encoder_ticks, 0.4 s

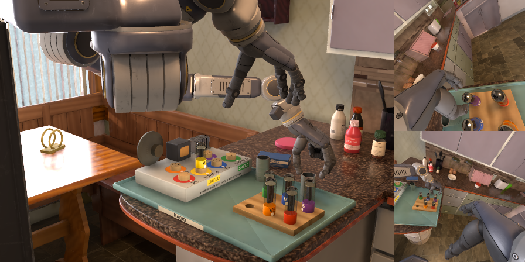R joints -75 94 45 140 -86 -109 -51, 324 -124 413, 3 26 -96, 100 -4 2, 96, tips 15 -12 123, 21 106 124, 4 106 125, -13 107 122, -28 104 102. L joints 24 62 -71 55 70 -54 -23, 644 92 139, -1 1 -100, -70 71 1, 42, tips 15 -18 124, 24 -75 125, 6 -75 125, -10 -40 66, -22 -39 59. Torso joints 781. Base. Camera -134 -797 603, 43 85 -30, 89 -45 0
1197,3113,2559,3638,1072,803,1467,96,15,-12,123,21,106,124,4,106,125,-13,107,122,-28,104,102,2316,2756,1244,2671,2846,1434,1784,42,15,-18,124,24,-75,125,6,-75,125,-10,-40,66,-22,-39,59,781,0,0,2048

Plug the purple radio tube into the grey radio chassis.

1197,3113,2559,3637,1072,803,1467,96,15,-12,123,21,106,124,4,106,125,-13,107,122,-28,104,102,2315,2747,1243,2667,2838,1447,1787,42,15,-18,124,24,-74,125,6,-75,125,-10,-40,66,-21,-39,59,781,0,0,2048
